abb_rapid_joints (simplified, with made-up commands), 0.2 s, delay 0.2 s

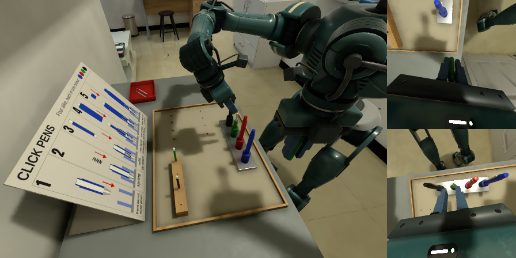R joints 103 28 -99 81 -48 100 -109, 422 -103 155, -51 15 -85, 28 96 0, 20. L joints 103 33 -82 97 102 -103 123, 451 121 199, 1 0 -100, -84 54 0, 14. Torso joints 256. Base. Camera 737 210 503, -34 -61 -72, -85 52 -3
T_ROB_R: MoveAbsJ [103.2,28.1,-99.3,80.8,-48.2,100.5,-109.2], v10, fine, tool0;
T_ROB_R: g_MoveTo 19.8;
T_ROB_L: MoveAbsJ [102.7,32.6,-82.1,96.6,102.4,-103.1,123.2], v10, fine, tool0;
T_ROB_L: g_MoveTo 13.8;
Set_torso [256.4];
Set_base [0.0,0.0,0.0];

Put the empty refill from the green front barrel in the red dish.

T_ROB_R: MoveAbsJ [102.6,28.6,-99.3,82.3,-48.6,99.4,-108.8], v30, fine, tool0;
T_ROB_L: MoveAbsJ [102.8,32.5,-82.1,96.5,102.3,-103.1,123.4], v10, fine, tool0;
T_ROB_L: g_MoveTo 8.0;
